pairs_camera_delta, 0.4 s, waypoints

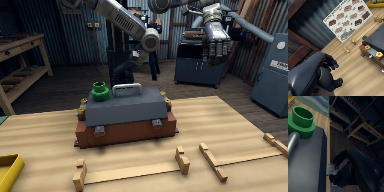R -88 -31 663, 1 88 48, -96 -13 24, 33, tips 15 22 124, 24 70 126, 6 70 126, -10 40 66, -21 39 59. L 242 -130 572, 0 88 48, -4 -48 88, 34, tips 15 -23 124, 21 -71 125, 4 -71 125, -12 -72 121, -28 -74 110. Base. Camera 397, 0 -88 -48

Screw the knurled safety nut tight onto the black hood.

R: position x=-1 y=-1 z=+0 rotation rx=-0.2 ry=-6.9 rz=-3.7 grip=-23 thumb thumb_x=+0 thumb_y=+8 thumb_z=+0 index index_x=+0 index_y=-5 index_z=-1 middle middle_x=+0 middle_y=-3 middle_z=-1 ring ring_x=+0 ring_y=+0 ring_z=+0 little little_x=-1 little_y=+0 little_z=-1 | L: position x=-1 y=+0 z=+0 grip=-1 thumb thumb_x=+0 thumb_y=+1 thumb_z=+0 middle middle_x=+0 middle_y=+1 middle_z=+0 ring ring_x=+0 ring_y=+0 ring_z=+0 little little_x=+0 little_y=+0 little_z=+0 | base forward=+0 left=+0 turn_left=+0.0
